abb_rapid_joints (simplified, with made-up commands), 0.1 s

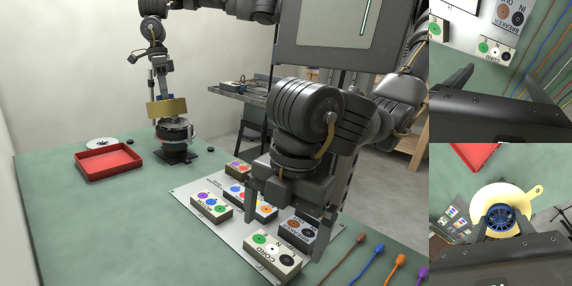R joints 111 70 -123 115 -60 11 -12, 437 -403 1053, 7 29 -95, -54 -80 -28, 58. L joints 42 -9 0 67 -18 -111 23, 640 153 959, 0 0 -100, 0 100 0, 110. Torso joints 862. Base. Camera 956 278 1253, -69 -60 -40, -67 74 3
T_ROB_R: MoveAbsJ [110.6,69.5,-122.7,114.5,-60.5,10.7,-12.2], v10, fine, tool0;
T_ROB_R: g_MoveTo 58.5;
T_ROB_L: MoveAbsJ [42.5,-8.8,-0.4,66.8,-17.9,-110.5,23.1], v10, fine, tool0;
T_ROB_L: g_MoveTo 110.0;
Set_torso [862.0];
Set_base [0.0,0.0,0.0];

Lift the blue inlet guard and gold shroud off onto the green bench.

T_ROB_R: MoveAbsJ [114.7,65.2,-123.9,116.5,-66.6,9.0,-6.9], v200, fine, tool0;
T_ROB_R: g_MoveTo 53.1;
T_ROB_L: MoveAbsJ [42.5,-8.8,-0.4,66.6,-17.9,-110.4,23.0], v10, fine, tool0;
Set_base [-0.2,0.0,0.0];
